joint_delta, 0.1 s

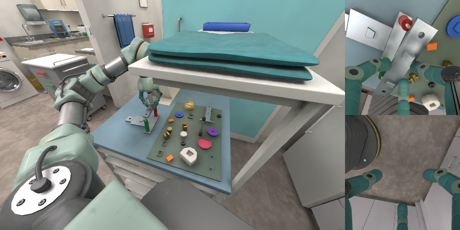R joints 86 102 -78 138 -122 117 -91, 233 -440 57, 0 0 -100, -3 -100 0, 70, tips 0 -43 147, 38 22 147, -37 21 147. L joints 87 68 -63 104 -138 143 -32, 430 398 140, 1 -8 -100, 97 -25 3, 29, tips 0 22 145, 24 -14 147, -17 -7 143. Torso joints 302. Base. Head 34 40. Camera 93 48 477, 63 43 -65, 56 -83 0

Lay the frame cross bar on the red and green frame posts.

R501500496500499497502499t500500500i499500499m500500500 L535506430512484487554485t500495498i488510495m505496499 T501 B500500500
